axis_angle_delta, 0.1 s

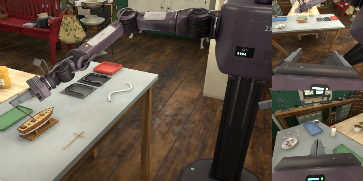R 570 -764 159, 79 -51 -35, -54 -84 0, 3. L 398 52 273, -19 -82 -55, -96 26 -5, 110. Camera 1141 -47 642, -81 -34 -47, -39 92 0

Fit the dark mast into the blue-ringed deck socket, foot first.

right position: -0.1 0.1 0.1; gripper: 0.0
left position: 0.0 0.0 0.0; rotation: -0.71 -0.70 -0.03 0.1
